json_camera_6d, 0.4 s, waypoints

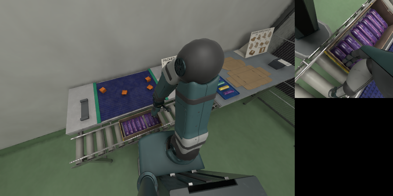R 106 118 767, 56 26 79, -74 58 33, 76, tips 15 1 124, 21 92 125, 4 92 125. Base. Head -7 56. Camera 1607, 0 -56 -83
{"arm": {"position": [0.106, 0.118, 0.767], "rotation": [0.369, 0.770, -0.520, -0.742, 0.581, 0.334], "gripper": 0.076, "thumb": [0.015, 0.001, 0.124], "index": [0.021, 0.092, 0.125], "middle": [0.004, 0.092, 0.125]}, "base": [0.000, 0.000, 0.000], "head": [-0.121, 0.976]}

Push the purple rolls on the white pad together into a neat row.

{"arm": {"position": [0.101, 0.127, 0.776], "rotation": [0.384, 0.765, -0.517, -0.737, 0.592, 0.328], "gripper": 0.077, "thumb": [0.015, 0.002, 0.124], "index": [0.021, 0.092, 0.125], "middle": [0.004, 0.093, 0.125]}, "base": [0.000, 0.000, 0.000], "head": [-0.121, 0.976]}
